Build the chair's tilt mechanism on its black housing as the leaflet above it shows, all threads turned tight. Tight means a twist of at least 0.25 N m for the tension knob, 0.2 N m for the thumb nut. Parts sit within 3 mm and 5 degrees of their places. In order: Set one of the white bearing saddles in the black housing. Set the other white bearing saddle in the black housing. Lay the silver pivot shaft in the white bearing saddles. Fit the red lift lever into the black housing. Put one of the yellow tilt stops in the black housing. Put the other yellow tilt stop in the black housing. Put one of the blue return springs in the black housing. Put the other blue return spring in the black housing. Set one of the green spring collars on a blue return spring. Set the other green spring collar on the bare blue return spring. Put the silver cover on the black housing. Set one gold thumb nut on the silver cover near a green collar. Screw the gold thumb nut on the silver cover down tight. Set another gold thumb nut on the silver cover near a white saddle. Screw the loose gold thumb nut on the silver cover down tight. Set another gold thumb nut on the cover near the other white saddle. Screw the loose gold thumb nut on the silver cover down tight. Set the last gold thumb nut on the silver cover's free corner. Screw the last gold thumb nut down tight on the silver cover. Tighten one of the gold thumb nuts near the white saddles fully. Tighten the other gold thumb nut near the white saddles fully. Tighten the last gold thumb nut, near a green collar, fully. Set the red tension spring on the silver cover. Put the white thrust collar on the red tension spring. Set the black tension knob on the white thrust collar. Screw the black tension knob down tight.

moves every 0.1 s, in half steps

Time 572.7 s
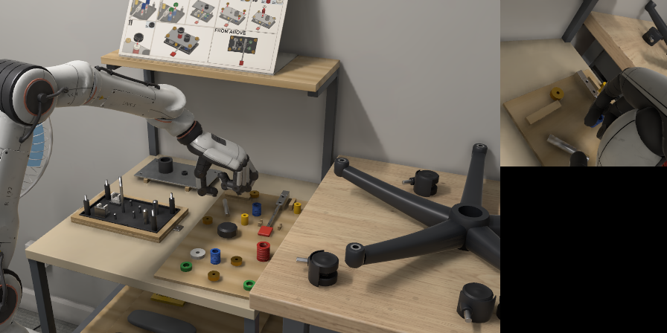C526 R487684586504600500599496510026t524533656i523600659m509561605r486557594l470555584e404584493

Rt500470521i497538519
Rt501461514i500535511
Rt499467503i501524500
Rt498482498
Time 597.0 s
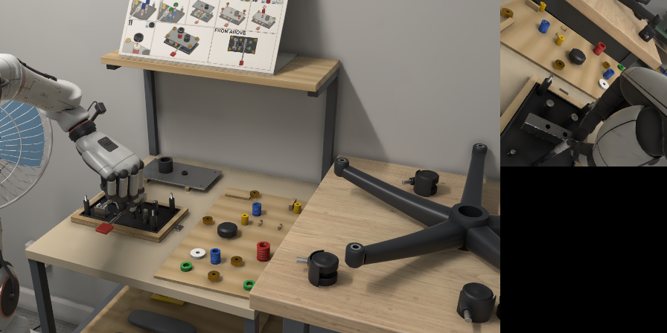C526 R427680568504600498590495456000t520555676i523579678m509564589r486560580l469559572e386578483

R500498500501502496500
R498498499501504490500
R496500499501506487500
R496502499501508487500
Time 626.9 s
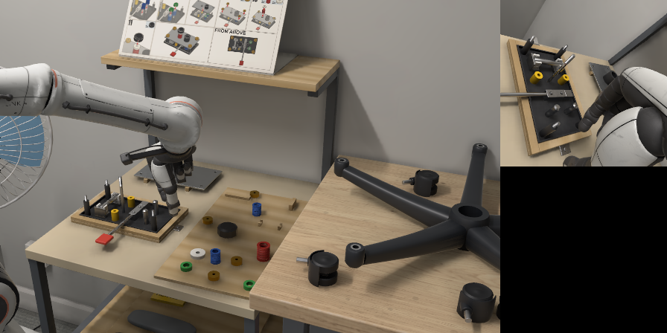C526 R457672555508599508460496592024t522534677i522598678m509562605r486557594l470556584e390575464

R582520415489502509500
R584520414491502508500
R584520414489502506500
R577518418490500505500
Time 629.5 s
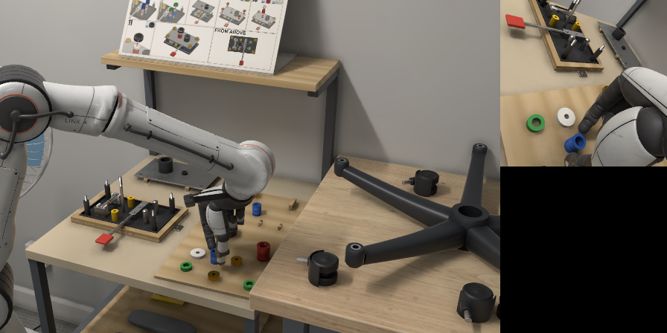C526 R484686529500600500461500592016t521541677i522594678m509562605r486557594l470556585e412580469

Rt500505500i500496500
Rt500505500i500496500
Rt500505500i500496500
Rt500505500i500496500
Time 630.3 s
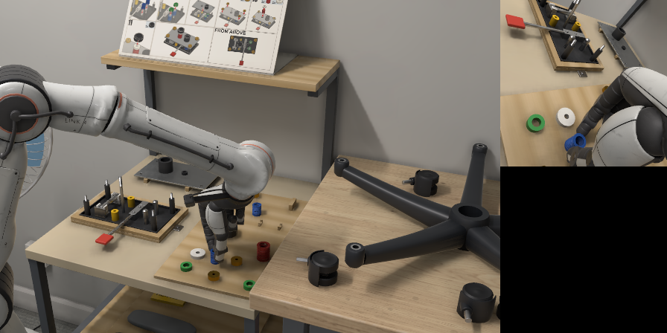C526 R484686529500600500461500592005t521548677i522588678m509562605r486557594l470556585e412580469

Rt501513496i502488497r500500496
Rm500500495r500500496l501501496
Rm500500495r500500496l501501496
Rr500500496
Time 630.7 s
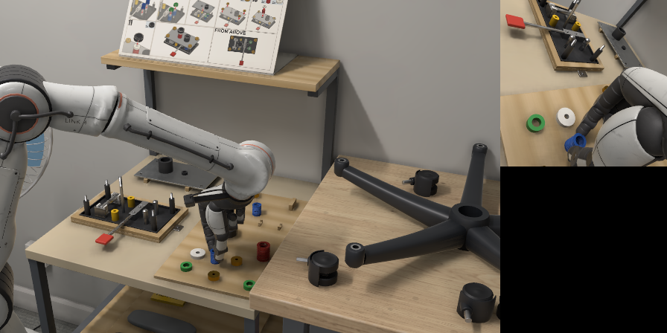C526 R484686529500600500461500592004t521550676i522587678m509562598r486557588l470556579e412580469

Rm500500496r500501496l500501497
Rm500500496r500501496l500501497
R498498499
R498490499m500500496r499501496l500501497
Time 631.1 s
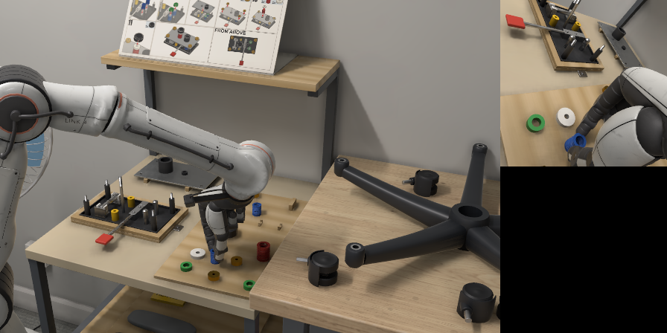C526 R484686529500600500461500592004t521550676i522587678m509562593r487558583l470558575e412580469

R497480500
R492470506t502512496m500501497r499502498l500501498
R484466518
R466470542m500502498r500502499l500501499
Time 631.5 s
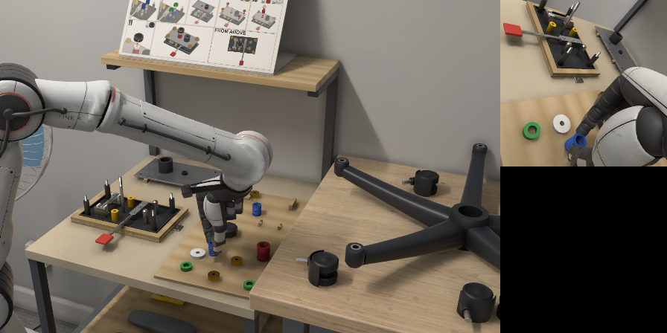C526 R482681530500600500462500592004t521550676i522587678m509563590r486559580l469559573e409579468

R444476568
R432482581502500501500
R429488584503500503500
R432490584504498501500
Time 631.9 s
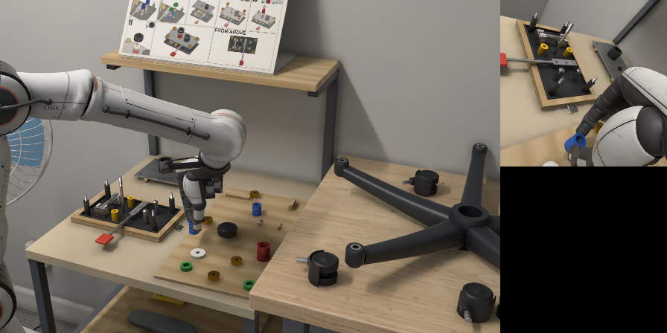C526 R469677547499600500461500592005t521550676i522587678m509564589r486560580l469560572e402577470

R431490585506498502500
R429490584
R429492584506500502500
R433490580
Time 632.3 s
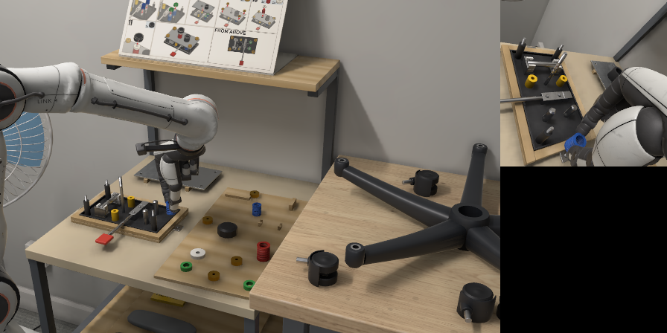C526 R454675565498600501461498592005t521550676i522587678m509564589r486560580l469560572e399577472

R441490571506500500500
R457494552t502511497r499501499
R471496533504500501500
R487498515
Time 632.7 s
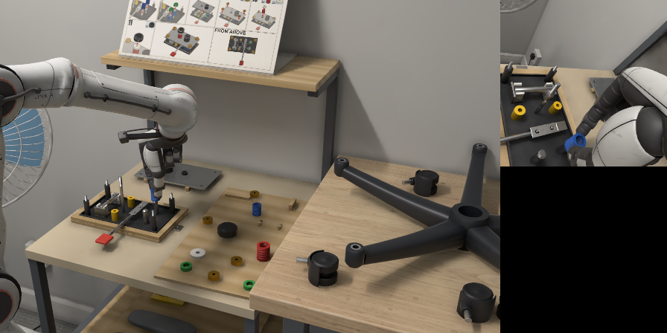C526 R443674578498600503460497592005t521550676i522587678m509564589r485561579l469560572e397577474

R497498503
hold
hold
R501502498503500500500
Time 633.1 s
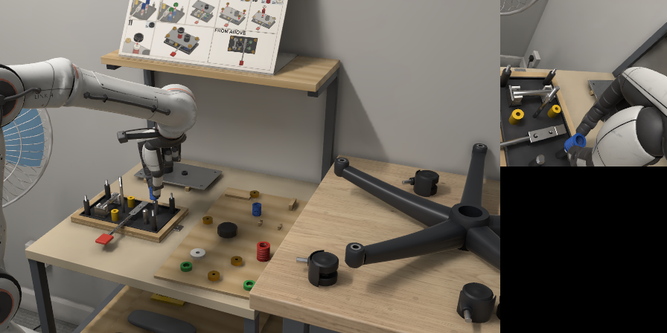C526 R443674578498600504460496592005t522550676i522587678m509564589r485561579l469560572e397577474

R504506495504500501500
R504508495504500501500
R503508497
R501508498
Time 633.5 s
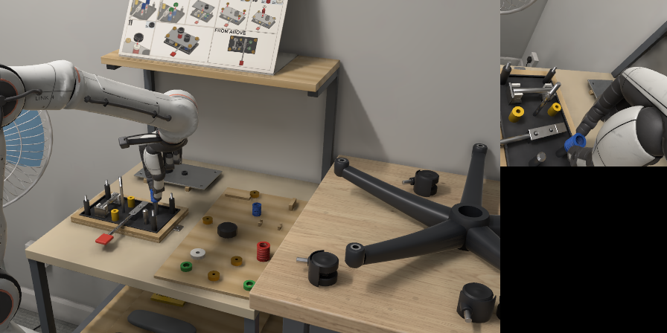C526 R444675578498600506460493592005t522550676i522587678m509564589r485561579l469560572e398577474

R500510497
R498508499
hold
hold
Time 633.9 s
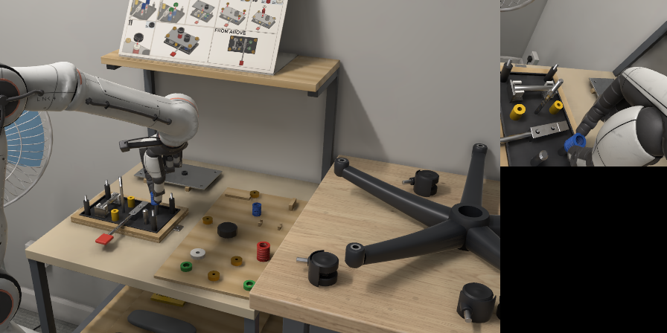C526 R444677578498600506460493592005t522550676i522587678m509564589r485561579l469560572e398577475

hold
R500508497
R500518497t503511497i501488496
R501522498
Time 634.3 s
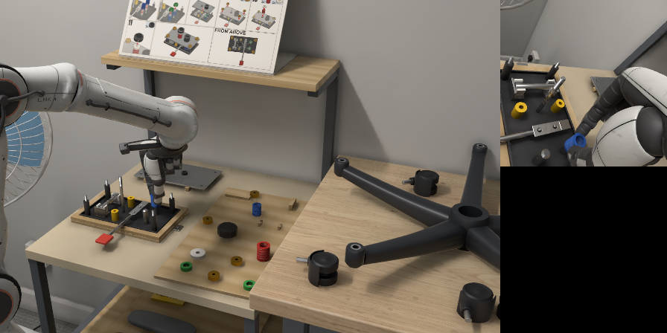C526 R444679578498600506460493592005t522550676i522587678m509564589r485561579l469560572e399578475

R500520500
R498520499499500502500
R500518497
R500512497
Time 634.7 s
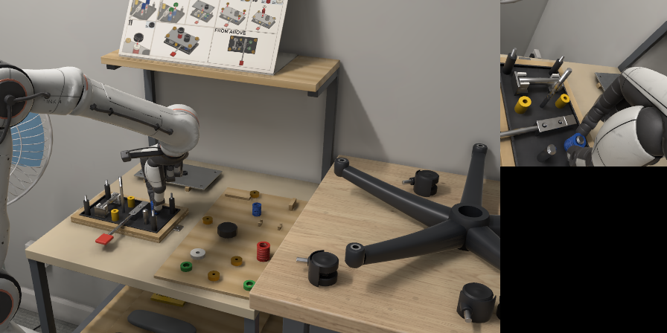C526 R444684578497600505460494592005t523549676i522587678m509564589r485561579l469560572e400578477

R498506499
R498502499
hold
hold
Rt501506499i501495499
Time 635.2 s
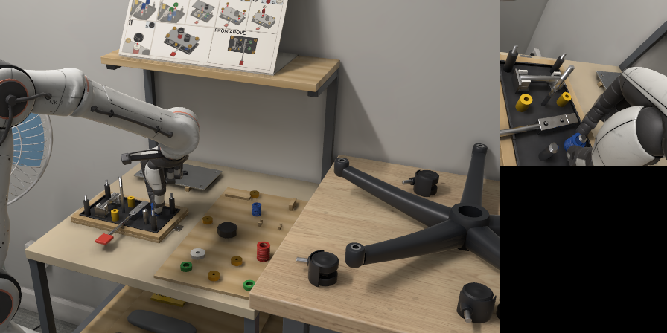C526 R444685578497600506460494592005t523549676i522587678m509564589r485561579l469560572e400578477

Rt500501500i500499500
Rt500499500i500501500
Rt500498500i500501500
Rt500498500i500502500
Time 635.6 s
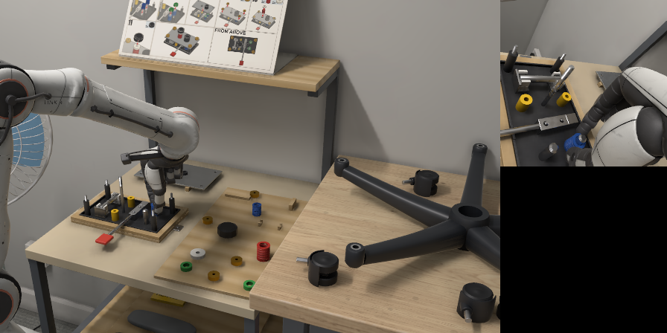C526 R444685578497600506460494592008t523547677i522589678m509564589r485561579l469560572e400578477

Rt500498500i499503500
Rt500491500i500508500m500498506r500498505l501498504
Rt499492500i499505500m500499506l500498504
Rt499494500i500503500m499499511r501496506l501497508
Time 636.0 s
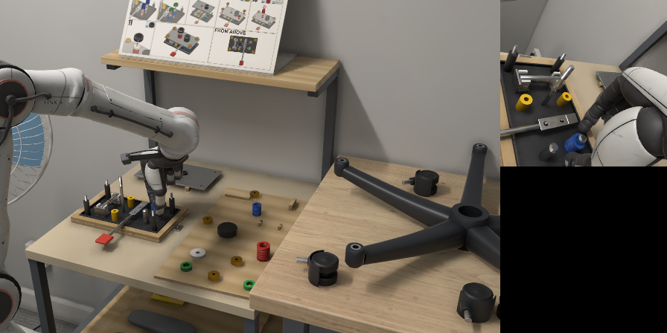C526 R444685578497600506460494592019t522539677i521595678m509563594r486559584l469558576e400578477

Rm499500507r500499508l500499505
Rm500501506r500499506l500501504
Rm500500503r500501505l501500502
Rm500500503r500500503l501500502
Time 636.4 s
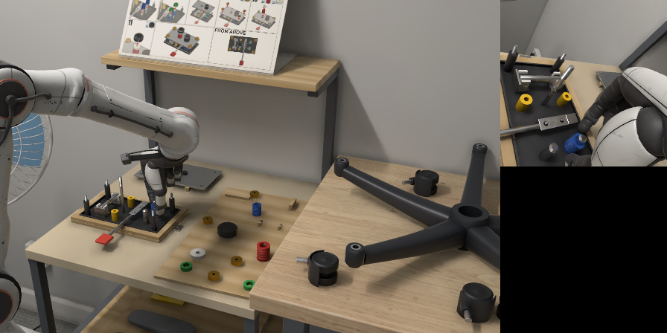C526 R444685578497600506460494592020t522538677i522596678m509562602r486557592l469557582e400578477

Rm500500503r500500503
Rm500500503l500499502
hold
Rl501499501
R501490498t500499500l501499501
R500474497
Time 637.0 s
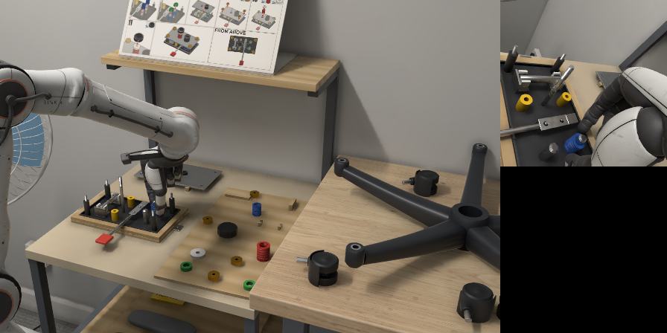C526 R444684578497600506460494592020t522538677i522596678m509562605r486557594l470556584e400578477

R501460498t500497500i500503500
R503454500
R525458498500502500500
R564464497498504499500
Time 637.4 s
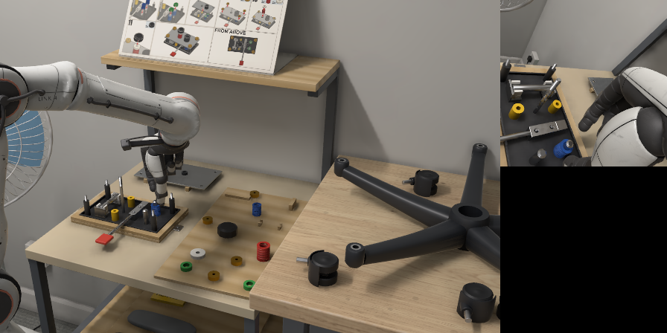C526 R446675578497600506461494592024t522535677i522599678m509562605r486557594l470555585e399578475

R596478496497508500500
R610498496496512499500
R613510495496514499500
R612514497497514497500
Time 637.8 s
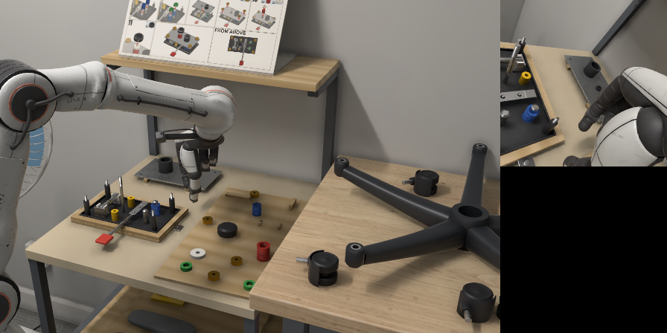C526 R468674577498600503468496595025t522535677i522599678m509562605r486557594l470555585e410581481

R617516496497514497500
R615516497497514497500
R607514496498512496500
R602512496498510496500
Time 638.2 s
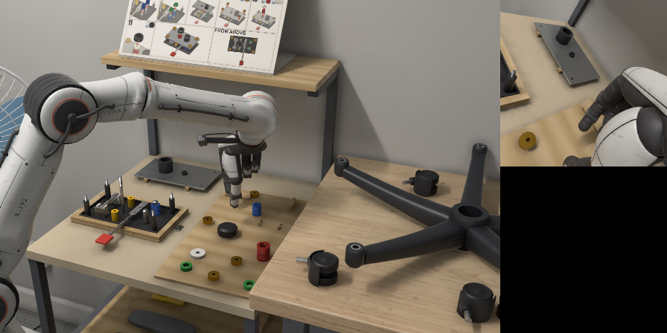C526 R493677577498600501478499597025t522535677i522599678m509562605r486557594l470555585e424589487

R579510498498508496500
R555508498
R528502498
R511498499500502497500
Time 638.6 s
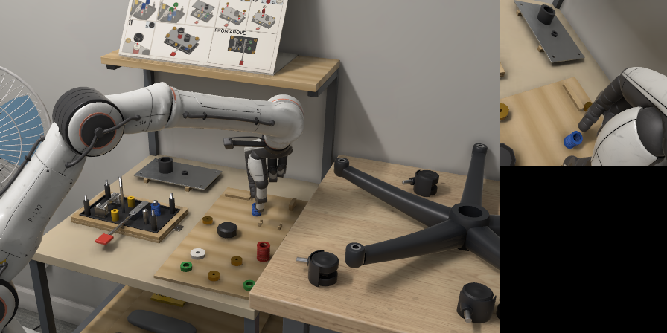C526 R507679576499600500481500598025t522535677i522599678m509562605r486557594l470555585e433596490

hold
hold
hold
hold
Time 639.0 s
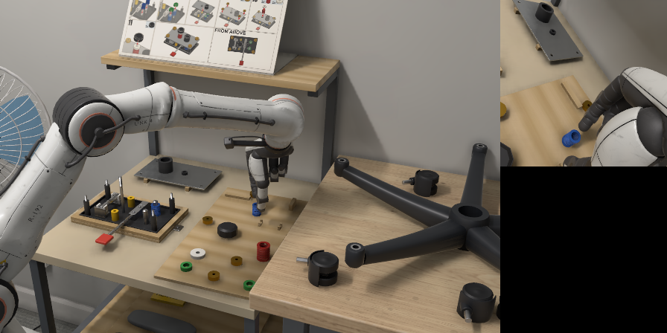C526 R507679576500600500482500598025t522535677i522599678m509562605r486557594l470555585e432596490

hold
R496498499
hold
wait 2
R498498506t500503499i500498499
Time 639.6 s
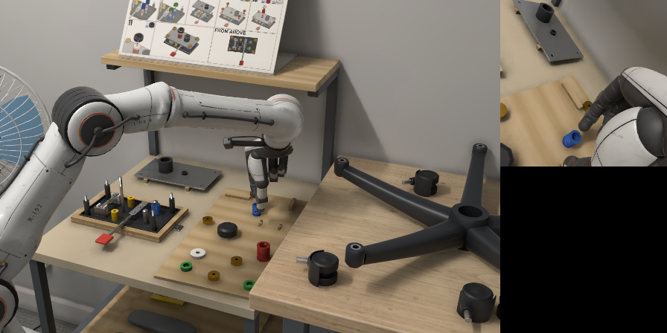C526 R507679576500600500482500598024t522535677i522599678m509562605r486557594l470555585e432595490

R498500511t500507499i500494499m500500498r500500498l500501498
R497506519t500502500i500499500m499500500r500500499l501500500
R496514520t500505499i500496499m500500499r500500498l501500499
R495520514t499497500i499501500m500500502r500500501l500500501
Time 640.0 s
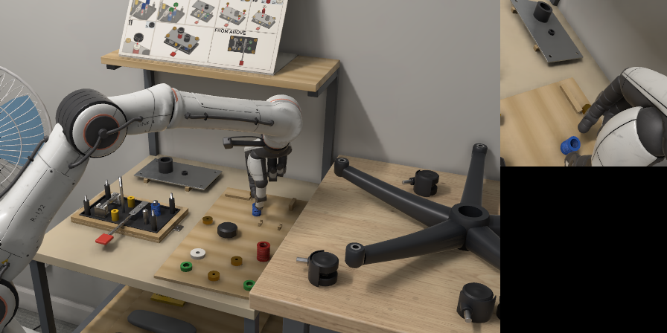C526 R506682581500600499482501598017t522540676i522594677m509562604r486557593l470555584e433597492

R498524506503500500500l500500501
R500520500t500497501
R500512497
R498504499
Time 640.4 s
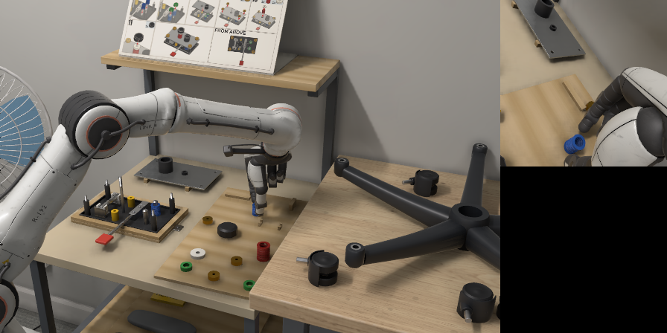C526 R506686581500600500482499598021t521537677i521596678m509562606r486557594l470555585e434598492

hold
hold
Rt500504500i500499500
Rt500506500i500497500
Ri500496500
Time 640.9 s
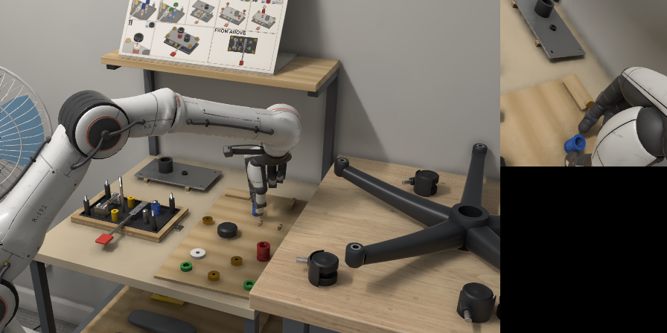C526 R506686581500600501482499598016t521542677i522595678m509562606r486557594l470555585e434598492

Rt500505500
Rt500504500i500496500
Rt500504500i500496500
Rt500504500i500496500
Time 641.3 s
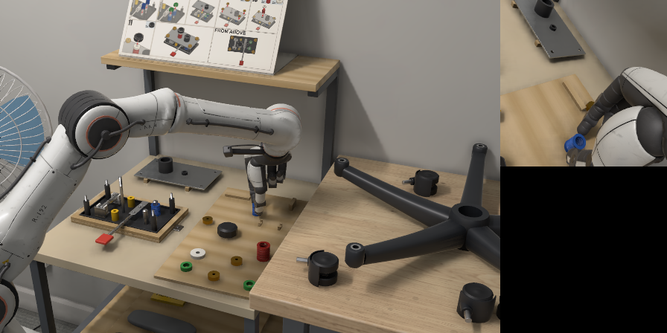C526 R506686581500600501482499598009t522546677i522590678m509562606r486557594l470555585e434598492

Rt500504500i500496500
Rt499500500i500496500
Rt500503499i500498499m500500499
Rt501508497i501494498m500500497r500501497l500501497
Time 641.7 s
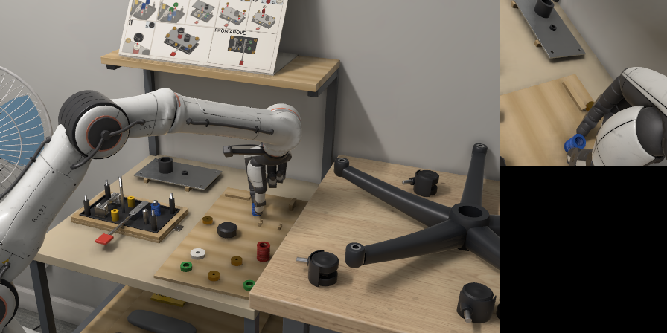C526 R506686581500600501482499598007t521547677i522588678m509562605r486557594l470555585e434598492

Rt501513496i501490497m500499495r500500496l501501496
Rm500500495r500500496
Ri502489497m500500495r500500496l501501496
Rt501511497m500500496r500500496
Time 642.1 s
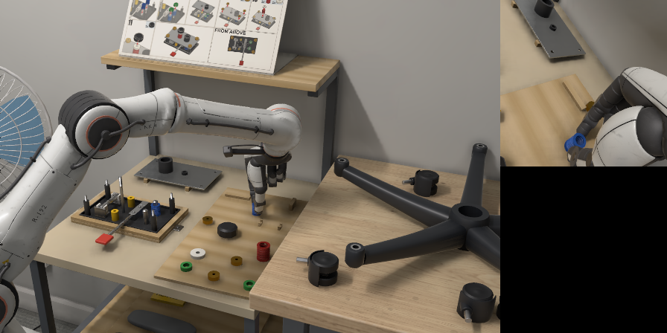C526 R506686581500600501482499598005t522549676i522588678m509562599r486557588l470557579e434598492

Rm500500496r500500496l500501497
Rm500500496r500501496l500501497
R498496499m500500496r500501496l500501497
R498488499m500500496r500501496l500501497
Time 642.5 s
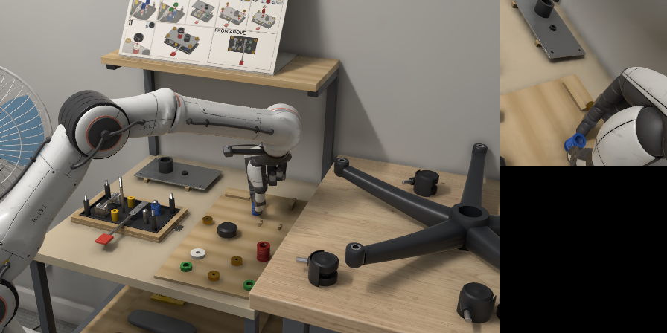C526 R506686581500600501482499598005t522549676i523588678m509562594r486558583l470558575e434598492

R494480498m500500496r499501497l500501497
R478480494
R458486490m500501497r499502498
R429484483500502500500
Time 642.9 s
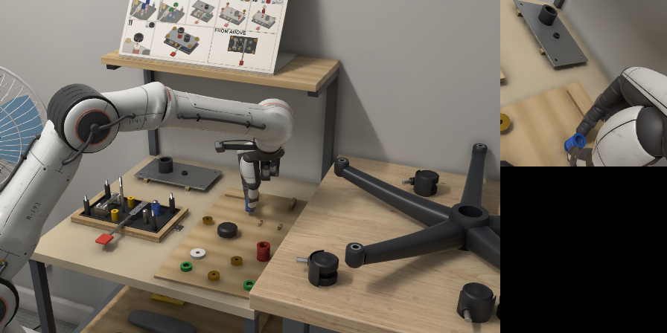C526 R500682580500600501482499598005t522549676i523588678m509563589r486560580l469559573e430594491

R402478478503504500500
R389474475503506500500
R385476474503506503500
R382476474503506503500
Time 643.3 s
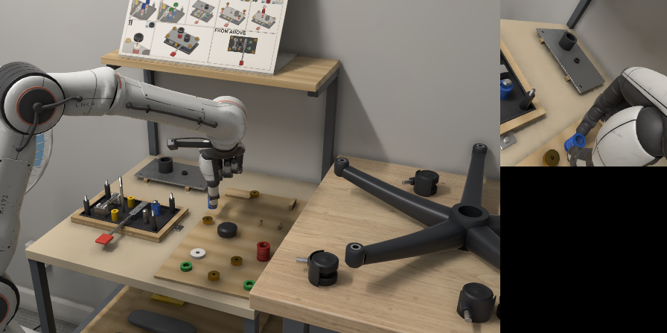C526 R476677574500600504487496599006t522549676i523588678m509563589r485560580l469559573e411582480

R386476475503506503500
R385474474503506503500
R385476474503506503500
R394480476500504503500
